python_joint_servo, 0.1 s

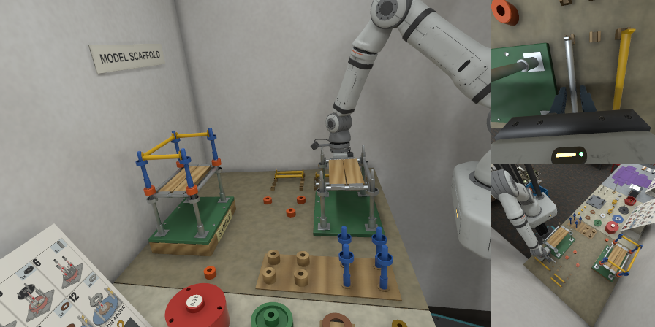R joints 19 42 116 12 28 -46, 497 -131 825, -4 12 -99, 26 -96 -12, 26. Torso joints 528. Base. Camera 262 864 1317, 50 -79 -35, -86 -49 -14
arm.servo_j([0.340, 0.725, 2.016, 0.215, 0.484, -0.802])
arm.gripper.move(0.026)
torso.move(0.528)
base.move(0.000, 0.000, 0.000)

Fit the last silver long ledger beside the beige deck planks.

arm.gripper.move(0.000)
